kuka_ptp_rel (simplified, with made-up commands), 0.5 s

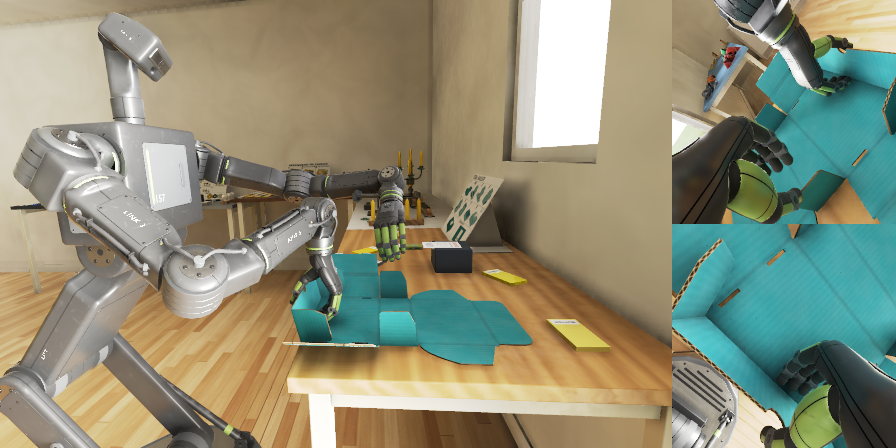R joints 52 14 -60 90 51 -106 53, 410 -28 31, -60 -10 -80, 79 10 -60, 47, tips 15 12 124, 21 74 125, 4 74 125, -12 76 122, -28 79 109. L joints 70 20 -55 46 100 -83 -90, 599 104 115, 14 -16 -98, 26 96 -12, 26, tips 15 -26 124, 21 -68 125, 4 -67 125, -12 -68 122, -27 -70 109. Torso joints 395. Base. Camera 571 -756 360, -12 98 -18, 99 11 -4

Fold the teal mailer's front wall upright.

R: PTP_REL {A1 3.30, A2 -1.65, A3 -1.97, A4 -7.83, A5 5.78, A6 0.44, A7 -2.47}
R: GRIP(0.0)
R: SET_thumb({thumb_x 2.1, thumb_y 25.9, thumb_z -6.8})
R: SET_index({index_x -0.5, index_y -17.9, index_z -4.0})
R: SET_middle({middle_x 0.0, middle_y -10.8, middle_z -2.0})
R: SET_ring({ring_x 0.0, ring_y -3.8, ring_z 0.0})
R: SET_little({little_x -0.1, little_y -3.8, little_z 0.0})
L: PTP_REL {A1 0.12, A2 -0.20, A3 -0.01, A4 -0.50, A5 0.01, A6 -0.09, A7 -0.23}
